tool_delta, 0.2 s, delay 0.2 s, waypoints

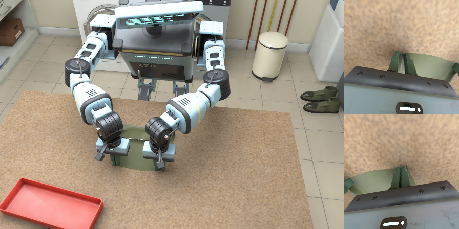R -208 982 730, -1 100 -1, -99 -1 16, 2. L -40 982 707, 0 100 0, -99 0 14, 16. Base. Camera 995, 0 70 71, 100 -1 0

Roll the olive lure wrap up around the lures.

R500498506501500500502 L501510507500500500487 B500500500
